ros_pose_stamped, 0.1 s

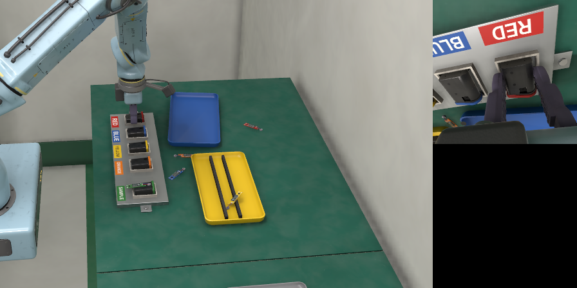R 407 354 30, 2 1 -100, 0 100 1, 31. Camera 320 -1234 960, 16 83 -53, 99 -16 4
pose: {position: {x: 0.4067, y: 0.3544, z: 0.0296}, orientation: {x: 0.002, y: 1.000, z: 0.006, w: 0.008}}
gripper: {position: 0.0312}

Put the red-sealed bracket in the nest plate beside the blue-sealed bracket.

pose: {position: {x: 0.4067, y: 0.3545, z: 0.0285}, orientation: {x: 0.001, y: 1.000, z: 0.006, w: 0.008}}
gripper: {position: 0.0413}
